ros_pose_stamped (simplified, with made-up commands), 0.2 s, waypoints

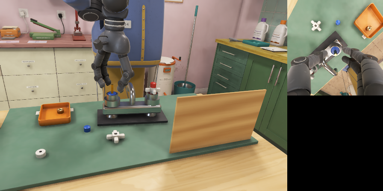R 702 -189 150, -2 -2 -100, -75 -66 3, 45, tips 0 -34 176, 15 33 178, -15 33 178. Base. Camera 1365 -271 410, -88 26 -41, 25 97 6
pose: {position: {x: 0.7022, y: -0.1895, z: 0.1498}, orientation: {x: 0.912, y: -0.409, z: -0.006, w: 0.016}}
gripper: {position: 0.0448}
thumb: {thumb_x: 0.0000, thumb_y: -0.0344, thumb_z: 0.1764}
index: {index_x: 0.0152, index_y: 0.0331, index_z: 0.1782}
middle: {middle_x: -0.0152, middle_y: 0.0328, middle_z: 0.1784}
base: {forward: 0.0000, left: 0.0000, turn_left: 0.000}

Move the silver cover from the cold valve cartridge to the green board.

pose: {position: {x: 0.7022, y: -0.1886, z: 0.1404}, orientation: {x: 0.912, y: -0.409, z: -0.006, w: 0.016}}
gripper: {position: 0.0447}
thumb: {thumb_x: 0.0000, thumb_y: -0.0343, thumb_z: 0.1764}
index: {index_x: 0.0152, index_y: 0.0326, index_z: 0.1781}
middle: {middle_x: -0.0152, middle_y: 0.0329, middle_z: 0.1784}
